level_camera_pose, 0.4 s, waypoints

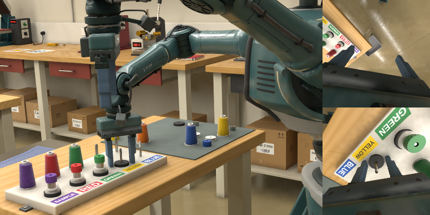R -128 446 1358, 0 100 0, -93 0 -38, 48. L -111 199 1013, 0 100 0, 0 0 -100, 110. Base. Camera 479, -1 22 98, 100 5 0
R468612589500600500407500462048 L472550503500600500500500400110 B500500500

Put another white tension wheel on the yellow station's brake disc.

R471600592
